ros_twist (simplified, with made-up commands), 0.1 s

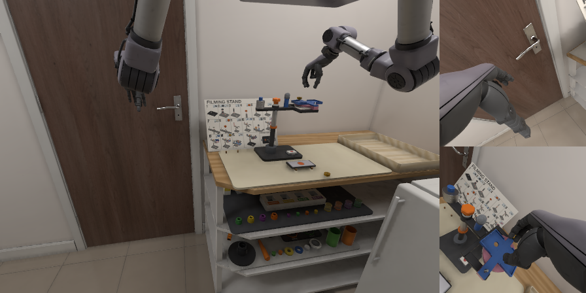R 491 -372 371, 1 -1 -100, 96 27 1, 34, tips 15 22 124, 23 71 126, 5 71 125, -11 40 66, -27 38 59. L 593 425 272, 0 0 -100, -100 0 0, 96, tips 15 12 123, 26 -105 124, 5 -106 125, -16 -106 122, -40 -102 103. Base. Camera -417 247 471, 91 -18 -38, -19 -98 1

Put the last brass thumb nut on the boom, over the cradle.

right_twist: {linear: {x: -0.234, y: 0.015, z: -0.049}, angular: {x: -0.05, y: 0.02, z: 0.93}}
right_gripper: {position: 0.034}
right_thumb: {thumb_x: 0.000, thumb_y: 0.000, thumb_z: 0.000}
right_index: {index_x: 0.000, index_y: 0.000, index_z: 0.000}
right_middle: {middle_x: 0.000, middle_y: 0.000, middle_z: 0.000}
right_ring: {ring_x: 0.000, ring_y: 0.000, ring_z: 0.000}
right_little: {little_x: 0.000, little_y: 0.000, little_z: 0.000}
left_twist: {linear: {x: 0.000, y: 0.000, z: 0.000}, angular: {x: 0.00, y: 0.00, z: 0.00}}
left_gripper: {position: 0.096}
left_thumb: {thumb_x: 0.000, thumb_y: 0.000, thumb_z: 0.000}
left_index: {index_x: 0.000, index_y: 0.000, index_z: 0.000}
left_middle: {middle_x: 0.000, middle_y: 0.000, middle_z: 0.000}
left_ring: {ring_x: 0.000, ring_y: 0.000, ring_z: 0.000}
left_little: {little_x: 0.000, little_y: 0.000, little_z: 0.000}
cmd_vel: {linear: {x: 0.000, y: 0.000}, angular: {z: 0.00}}
